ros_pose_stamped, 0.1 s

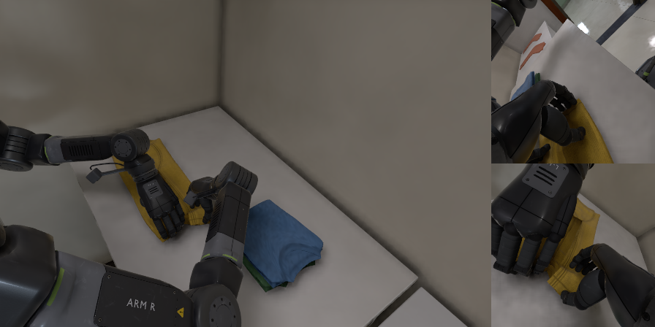R 447 -36 19, -8 6 -100, 17 98 4, 46, tips 15 16 124, 21 77 125, 4 77 125, -13 77 122, -27 79 110. L 344 -10 19, 13 -2 -99, 17 99 0, 46, tips 15 -16 124, 21 -77 126, 4 -77 125, -13 -77 122, -28 -79 110. Base. Camera 86 -498 682, 58 51 -64, 70 -71 8
right_pose: {position: {x: 0.4471, y: -0.0360, z: 0.0195}, orientation: {x: -0.086, y: -0.995, z: -0.026, w: 0.042}}
right_gripper: {position: 0.0456}
right_thumb: {thumb_x: 0.0146, thumb_y: 0.0162, thumb_z: 0.1241}
right_index: {index_x: 0.0209, index_y: 0.0767, index_z: 0.1251}
right_middle: {middle_x: 0.0039, middle_y: 0.0769, middle_z: 0.1251}
right_ring: {ring_x: -0.0126, ring_y: 0.0773, ring_z: 0.1216}
right_little: {little_x: -0.0273, little_y: 0.0792, little_z: 0.1095}
left_pose: {position: {x: 0.3436, y: -0.0101, z: 0.0191}, orientation: {x: 0.084, y: 0.994, z: -0.007, w: 0.068}}
left_gripper: {position: 0.0458}
left_thumb: {thumb_x: 0.0148, thumb_y: -0.0162, thumb_z: 0.1243}
left_index: {index_x: 0.0209, index_y: -0.0766, index_z: 0.1257}
left_middle: {middle_x: 0.0041, middle_y: -0.0775, middle_z: 0.1254}
left_ring: {ring_x: -0.0125, ring_y: -0.0773, ring_z: 0.1219}
left_little: {little_x: -0.0280, little_y: -0.0790, little_z: 0.1096}
base: {forward: 0.0000, left: 0.0000, turn_left: 0.000}

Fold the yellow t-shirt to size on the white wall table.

right_pose: {position: {x: 0.4462, y: -0.0355, z: 0.0166}, orientation: {x: -0.086, y: -0.995, z: -0.026, w: 0.042}}
right_gripper: {position: 0.0455}
right_thumb: {thumb_x: 0.0147, thumb_y: 0.0162, thumb_z: 0.1243}
right_index: {index_x: 0.0209, index_y: 0.0768, index_z: 0.1251}
right_middle: {middle_x: 0.0040, middle_y: 0.0770, middle_z: 0.1251}
right_ring: {ring_x: -0.0126, ring_y: 0.0774, ring_z: 0.1216}
right_little: {little_x: -0.0272, little_y: 0.0794, little_z: 0.1095}
left_pose: {position: {x: 0.3439, y: -0.0100, z: 0.0162}, orientation: {x: 0.084, y: 0.994, z: -0.007, w: 0.068}}
left_gripper: {position: 0.0457}
left_thumb: {thumb_x: 0.0150, thumb_y: -0.0169, thumb_z: 0.1243}
left_index: {index_x: 0.0209, index_y: -0.0768, index_z: 0.1257}
left_middle: {middle_x: 0.0041, middle_y: -0.0776, middle_z: 0.1254}
left_ring: {ring_x: -0.0125, ring_y: -0.0775, ring_z: 0.1219}
left_little: {little_x: -0.0280, little_y: -0.0792, little_z: 0.1096}
base: {forward: -0.0001, left: -0.0002, turn_left: 0.000}
